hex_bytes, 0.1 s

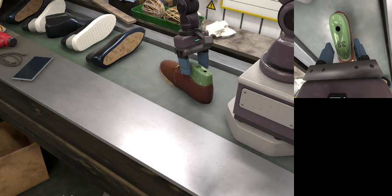R 138 476 813, 14 96 -24, -86 0 -50, 57. Camera 546, -1 59 81, 100 1 0

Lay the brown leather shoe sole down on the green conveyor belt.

80080080080080080059F
